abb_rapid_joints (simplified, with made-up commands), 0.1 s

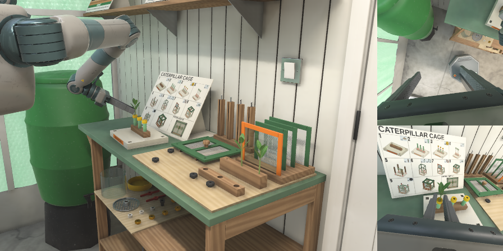R joints 97 -9 -128 94 -117 103 -29, 643 -32 124, 63 -60 -49, -69 -73 0, 20. L joints 111 78 -83 128 -69 108 -127, 397 419 338, 0 0 -100, 0 -100 0, 128. Torso joints 782. Base. Camera -484 -1012 456, 83 50 -26, 52 -86 0
T_ROB_R: MoveAbsJ [96.6,-9.4,-128.0,94.1,-117.4,103.1,-28.5], v10, fine, tool0;
T_ROB_R: g_MoveTo 20.0;
T_ROB_L: MoveAbsJ [110.7,78.3,-83.2,128.1,-69.3,108.3,-126.6], v10, fine, tool0;
T_ROB_L: g_MoveTo 128.0;
Set_torso [782.3];
Set_base [0.0,0.0,0.0];

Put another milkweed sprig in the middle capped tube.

T_ROB_R: MoveAbsJ [97.7,-11.0,-125.3,96.2,-114.4,106.0,-26.7], v150, fine, tool0;
